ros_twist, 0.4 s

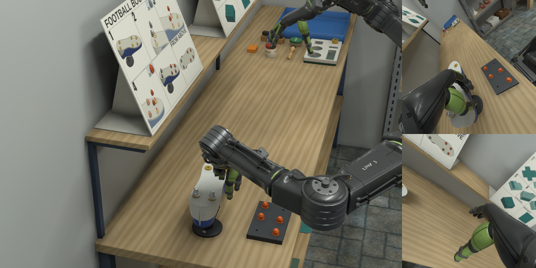R 469 -213 361, 0 0 -100, 100 0 0, 96, tips 15 -12 123, 21 106 124, 4 106 125, -13 107 122, -28 104 102. L 470 284 155, 0 1 -100, -14 99 1, 24, tips 15 -27 125, 24 -67 125, 6 -67 126, -10 -40 66, -22 -39 59. Base. Camera 21 1531 1074, 34 -80 -49, -92 -39 0

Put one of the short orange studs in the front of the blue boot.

right_twist: {linear: {x: -0.001, y: 0.000, z: 0.000}, angular: {x: 0.00, y: 0.00, z: 0.00}}
right_gripper: {position: 0.096}
right_thumb: {thumb_x: 0.000, thumb_y: 0.000, thumb_z: 0.000}
right_index: {index_x: 0.000, index_y: 0.000, index_z: 0.000}
right_middle: {middle_x: 0.000, middle_y: 0.000, middle_z: 0.000}
right_ring: {ring_x: 0.000, ring_y: 0.000, ring_z: 0.000}
right_little: {little_x: 0.000, little_y: 0.000, little_z: 0.000}
left_twist: {linear: {x: -0.054, y: -0.022, z: -0.044}, angular: {x: 0.00, y: 0.00, z: 0.68}}
left_gripper: {position: 0.024}
left_thumb: {thumb_x: 0.000, thumb_y: 0.000, thumb_z: 0.000}
left_index: {index_x: 0.000, index_y: 0.000, index_z: 0.000}
left_middle: {middle_x: 0.000, middle_y: 0.000, middle_z: 0.000}
left_ring: {ring_x: 0.000, ring_y: 0.000, ring_z: 0.000}
left_little: {little_x: 0.000, little_y: 0.000, little_z: 0.000}
cmd_vel: {linear: {x: 0.000, y: 0.000}, angular: {z: 0.000}}
